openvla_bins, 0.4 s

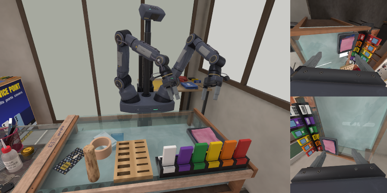R 169 6 768, 33 95 1, -14 4 99, 84. L 369 8 775, -25 97 -6, 11 -3 -99, 110. Base. Camera 1405, 2 -92 -40

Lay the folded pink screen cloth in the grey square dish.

101 102 139 148 127 135 254 127 104 135 148 128 125 255 128 128 128
